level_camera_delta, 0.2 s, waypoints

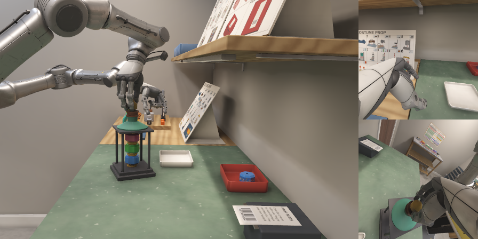R -148 133 961, -1 100 0, -28 0 -96, 28, tips 15 27 134, 26 72 135, 6 70 135, -11 47 60. L -91 199 1289, 26 84 -47, -87 0 -48, 40, tips 12 -12 134, 16 -89 135, 7 -47 80, -11 -43 71. Base. Camera 360, 1 18 98, 100 -3 0

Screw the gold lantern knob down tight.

R500500499500459500511t499495500i500506500m500509499r500499504 L500500500500500500499t501500500i500500500m500500500r500500500 B500500500
